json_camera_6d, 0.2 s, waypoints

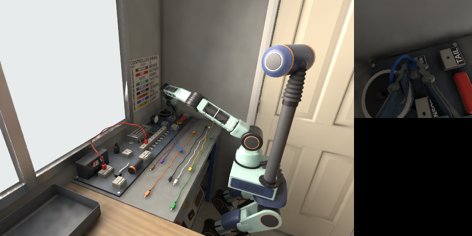R -17 -74 1656, 23 46 86, 92 18 -34, 16. Base. Camera 678, 3 -91 -40
{"arm": {"position": [-0.017, -0.074, 1.656], "rotation": [0.313, -0.869, 0.383, 0.922, 0.182, -0.342], "gripper": 0.016}, "base": [0.000, 0.000, 0.000]}

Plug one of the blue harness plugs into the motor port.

{"arm": {"position": [-0.017, -0.071, 1.657], "rotation": [0.314, -0.867, 0.388, 0.922, 0.180, -0.344], "gripper": 0.000}, "base": [0.000, 0.000, 0.000]}
